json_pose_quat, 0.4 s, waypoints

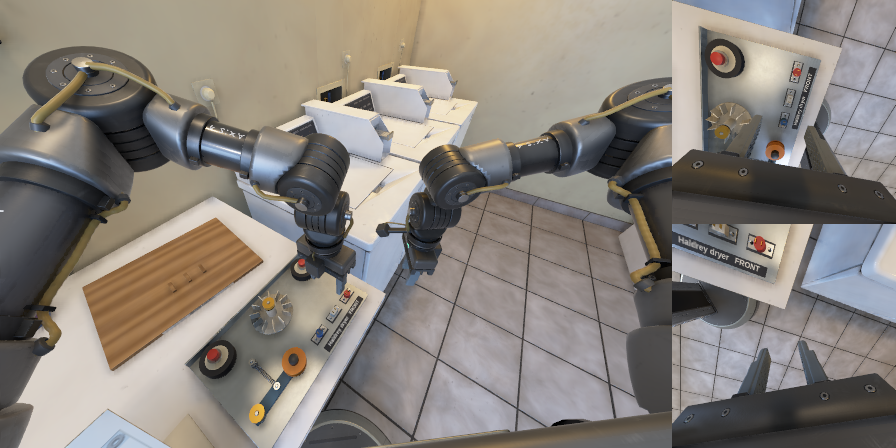R 439 -220 128, 0 0 -100, 99 -13 0, 39. L 409 -12 171, 1 -1 -100, -63 -77 0, 60. Base. Camera 132 -7 611, 72 -6 -69, -9 -100 0
{"right": {"position": [0.439, -0.220, 0.128], "rotation": [0.001, 0.752, 0.659, 0.000], "gripper": 0.039}, "left": {"position": [0.409, -0.012, 0.171], "rotation": [0.002, 0.942, -0.336, 0.004], "gripper": 0.060}, "base": [0.000, 0.000, 0.000]}

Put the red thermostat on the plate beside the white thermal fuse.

{"left": {"position": [0.405, -0.009, 0.178], "rotation": [0.001, 0.942, -0.336, 0.001]}}
